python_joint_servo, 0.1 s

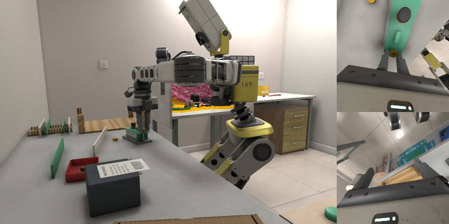R joints 100 52 -76 130 -71 102 -99, 310 -171 915, 0 0 -100, 0 100 0, 110. L joints 94 59 -94 119 -89 88 6, 381 226 807, 0 0 -100, -81 -58 0, 21. Torso joints 263. Base. Camera 284 1124 1022, 0 -99 -17, -100 1 -2
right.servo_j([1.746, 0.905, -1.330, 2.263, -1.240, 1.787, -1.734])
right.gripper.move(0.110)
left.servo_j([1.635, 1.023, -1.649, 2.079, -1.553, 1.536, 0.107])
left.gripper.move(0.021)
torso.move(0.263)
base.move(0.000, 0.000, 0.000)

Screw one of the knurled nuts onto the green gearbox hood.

left.servo_j([1.618, 1.021, -1.629, 2.068, -1.559, 1.546, -0.389])
left.gripper.move(0.000)
